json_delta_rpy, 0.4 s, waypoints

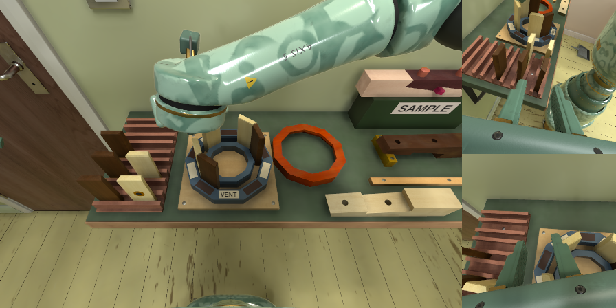R 477 85 171, 66 21 -73, 30 -95 0, 34. L 354 391 199, 11 -83 -54, -99 -13 0, 34. Base. Head 0 54. Camera 151 0 473, 59 0 -81, 0 -100 0

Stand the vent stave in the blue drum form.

{"right": {"position": {"x": -18.8, "y": 19.8, "z": 4.0}, "rotation": {"roll": 1.4, "pitch": -3.7, "yaw": 26.7}}, "left": {"position": {"x": 0.2, "y": 0.1, "z": -0.4}}, "head": {"pan": 0.0, "tilt": -0.1}}
